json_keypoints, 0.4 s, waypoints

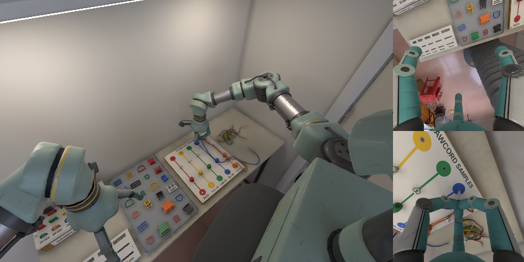R 538 -350 814, 0 0 -100, 23 -97 0, 0, tips 0 -8 134, 6 5 134, -6 4 133. L 405 171 1070, 0 0 -100, 0 -100 0, 142, tips 0 82 147, 71 -41 147, -71 -41 147. Base. Camera 159 149 1537, 43 -54 -73, -78 -62 -1
{"right": {"points": [537.4, -350.0, 933.9, 535.6, -339.9, 813.9, 540.1, -359.4, 813.9], "thumb": [0.0, -7.9, 134.0], "index": [6.2, 4.6, 134.0], "middle": [-6.1, 4.1, 133.5]}, "left": {"points": [405.1, 171.0, 1190.5, 404.9, 90.0, 1070.4, 404.9, 252.1, 1070.6], "thumb": [0.0, 82.0, 146.6], "index": [71.1, -41.1, 146.5], "middle": [-71.1, -41.0, 146.5]}, "base": [0.0, 0.0, 0.000]}

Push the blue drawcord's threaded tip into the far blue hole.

{"right": {"points": [536.3, -350.4, 932.3, 534.4, -340.2, 812.4, 539.0, -360.0, 812.3], "thumb": [0.0, -2.0, 130.0], "index": [0.3, 0.4, 129.2], "middle": [-0.3, 0.2, 129.6]}, "left": {"points": [405.1, 171.0, 1190.5, 404.7, 90.1, 1070.4, 404.7, 252.2, 1070.6]}}
